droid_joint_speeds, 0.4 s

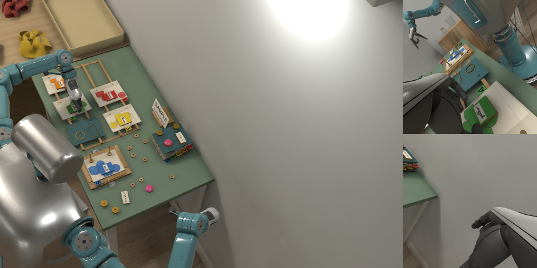R joints 120 93 -87 125 -103 75 -142, 468 -413 175, 0 0 -100, 100 -9 0, 72, tips 15 -12 123, 16 106 124, 6 44 74. L joints 89 67 -78 77 122 -88 -95, 492 393 36, 0 0 -100, 21 98 0, 32, tips 15 -14 109, 15 -80 110, 6 -43 74. Torso joints 172. Base. Camera -115 -720 1665, 47 33 -82, 70 -70 12

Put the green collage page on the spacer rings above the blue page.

[0.00, 0.00, 0.00, 0.00, 0.00, 0.00, 0.00, 0.26, 0.000, 0.000, 0.000, 0.000, 0.000, 0.000, 0.000, 0.000, 0.000, -0.11, 0.00, -0.01, -0.01, -0.01, 0.09, -0.08, 0.66, 0.000, 0.000, 0.000, 0.000, 0.000, 0.000, 0.000, 0.000, 0.000, 0.000, 0.000, 0.000, 0.000]
